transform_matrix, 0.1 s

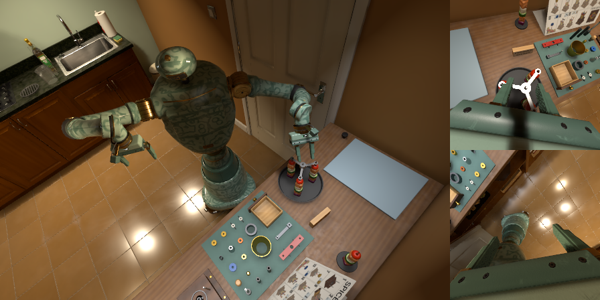R 365 -240 1280, 0 0 -100, 0 -100 0, 110. L 434 436 1099, 58 -3 -82, -4 -100 1, 46. Base. Camera 948 151 1980, -60 -5 -80, 16 97 -19
right matrix: 1.000 -0.001 -0.005 0.365 -0.001 -1.000 0.001 -0.240 -0.005 -0.001 -1.000 1.280; gripper: 0.110
left matrix: 0.815 -0.043 0.577 0.434 -0.030 -0.999 -0.033 0.436 0.578 0.010 -0.816 1.099; gripper: 0.046
base: 0.000 0.000 0.000

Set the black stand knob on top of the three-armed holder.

right matrix: 1.000 -0.001 -0.004 0.365 -0.001 -1.000 0.001 -0.240 -0.004 -0.001 -1.000 1.280
left matrix: 0.814 0.123 0.568 0.427 0.103 -0.992 0.067 0.446 0.572 0.004 -0.820 1.097
